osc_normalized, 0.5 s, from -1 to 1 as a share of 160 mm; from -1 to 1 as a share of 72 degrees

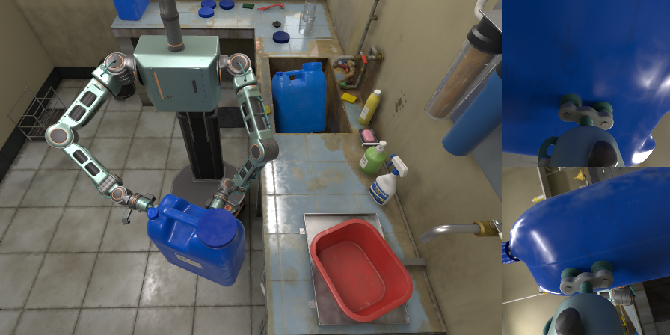R 583 -61 1019, 38 92 -2, -3 -1 -100, 0. L 588 114 930, 92 -38 1, -1 1 100, 0. Camera 1097 268 2039, -58 2 -81, 2 100 2

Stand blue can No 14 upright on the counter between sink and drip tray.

[-0.223, 0.190, 0.669, 0.000, 0.000, -0.038, 1.00, -0.181, 0.192, 0.665, -0.001, 0.002, -0.030, 1.00]
